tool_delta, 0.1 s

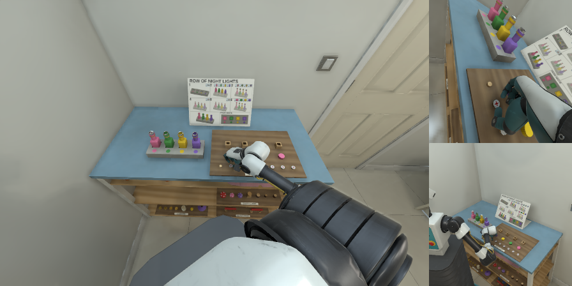R 90 652 412, -1 100 0, -69 0 72, 13, tips 18 27 107, 17 66 108, 6 44 74, -10 40 66, -21 39 60. Base. Head -32 49. Camera 680, 0 76 65, 100 0 0

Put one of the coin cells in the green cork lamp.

R501501500t500500501i500500500m500500500r500500500l500500500 B500500500
